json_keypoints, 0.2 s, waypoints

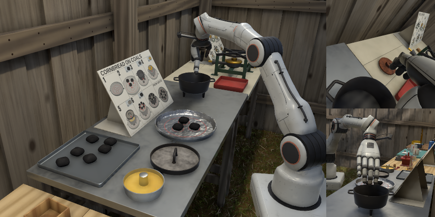R 412 -706 155, 0 0 -100, 4 -100 0, 136, tips 21 -51 150, 30 183 149, 6 182 152, -18 182 148, -42 173 123. Base. Camera 436 864 638, 8 -91 -42, -99 -10 2
{"arm": {"points": [412.5, -706.2, 275.5, 409.1, -627.8, 155.7, 415.3, -784.0, 155.3], "thumb": [20.9, -51.2, 150.3], "index": [29.6, 182.9, 149.3], "middle": [5.8, 181.8, 152.4], "ring": [-17.8, 181.7, 147.8], "little": [-42.2, 173.3, 123.3]}, "base": [0.0, 0.0, 0.000]}

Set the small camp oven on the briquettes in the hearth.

{"arm": {"points": [416.5, -717.4, 263.5, 413.4, -639.9, 143.1, 419.7, -796.1, 143.8], "thumb": [21.3, -45.4, 153.4], "index": [29.6, 177.8, 154.3], "middle": [5.8, 177.8, 155.7], "ring": [-17.8, 178.9, 150.8], "little": [-42.1, 173.8, 122.8]}, "base": [-0.1, 0.1, 0.000]}
